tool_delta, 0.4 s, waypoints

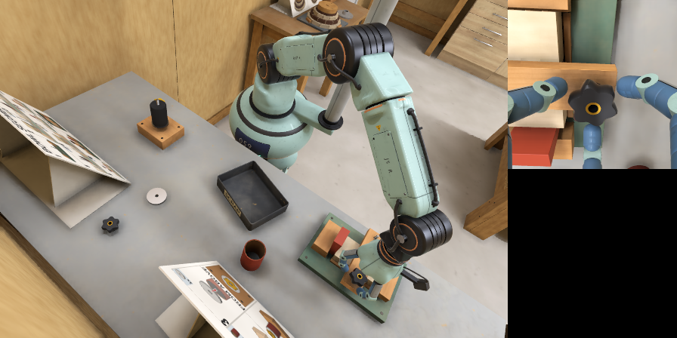R 364 672 235, 0 100 0, -90 0 -43, 50, tips 0 -33 146, 29 16 146, -29 17 146. Base. Camera 1609, 12 77 62, 99 -16 0

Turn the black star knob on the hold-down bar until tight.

R500500500500500392501t500500500i500500500m500500500 B500500500
